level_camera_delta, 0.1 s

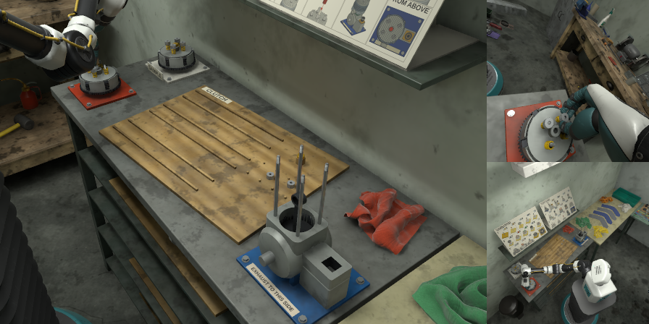R -458 658 1336, 0 100 0, -99 0 13, 12, tips 14 33 125, 24 60 126, 6 59 126, -10 41 66, -21 39 59. Base. Camera 759, 0 61 79, 100 0 0

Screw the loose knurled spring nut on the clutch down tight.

R500500499500553500488t502511495i499496498m499497497r500500497l501500498 B500500500
